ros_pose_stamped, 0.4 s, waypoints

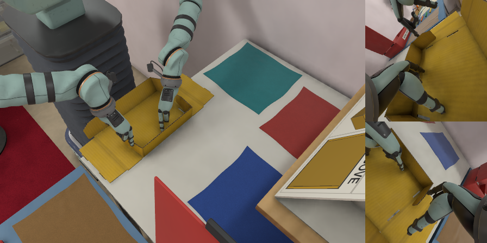R 452 -139 74, -31 -4 -95, 94 12 -31, 60, tips 13 -11 103, 13 87 104, 5 37 62. L 469 24 10, 0 0 -100, -57 82 0, 62, tips 13 12 103, 13 -90 103, 5 -37 63. Base. Camera 915 -333 780, -42 41 -81, 71 71 -1
right_pose: {position: {x: 0.4520, y: -0.1391, z: 0.0743}, orientation: {x: -0.653, y: -0.740, z: 0.119, w: 0.106}}
right_gripper: {position: 0.0602}
right_thumb: {thumb_x: 0.0126, thumb_y: -0.0107, thumb_z: 0.1032}
right_index: {index_x: 0.0128, index_y: 0.0875, index_z: 0.1043}
right_middle: {middle_x: 0.0053, middle_y: 0.0366, middle_z: 0.0623}
left_pose: {position: {x: 0.4695, y: 0.0239, z: 0.0103}, orientation: {x: 0.301, y: -0.954, z: 0.001, w: 0.000}}
left_gripper: {position: 0.0622}
left_thumb: {thumb_x: 0.0128, thumb_y: 0.0115, thumb_z: 0.1026}
left_index: {index_x: 0.0132, index_y: -0.0899, index_z: 0.1033}
left_middle: {middle_x: 0.0052, middle_y: -0.0366, middle_z: 0.0628}
base: {forward: 0.0000, left: 0.0000, turn_left: 0.000}

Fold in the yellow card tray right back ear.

right_pose: {position: {x: 0.4555, y: -0.1088, z: 0.0727}, orientation: {x: -0.653, y: -0.741, z: 0.119, w: 0.107}}
right_gripper: {position: 0.0613}
right_thumb: {thumb_x: 0.0125, thumb_y: -0.0108, thumb_z: 0.1034}
right_index: {index_x: 0.0128, index_y: 0.0905, index_z: 0.1033}
right_middle: {middle_x: 0.0053, middle_y: 0.0367, middle_z: 0.0623}
left_pose: {position: {x: 0.4681, y: 0.0243, z: 0.0038}, orientation: {x: 0.300, y: -0.954, z: -0.001, w: 0.002}}
left_gripper: {position: 0.0469}
left_thumb: {thumb_x: 0.0148, thumb_y: 0.0066, thumb_z: 0.1046}
left_index: {index_x: 0.0147, index_y: -0.0867, index_z: 0.1045}
left_middle: {middle_x: 0.0050, middle_y: -0.0366, middle_z: 0.0632}
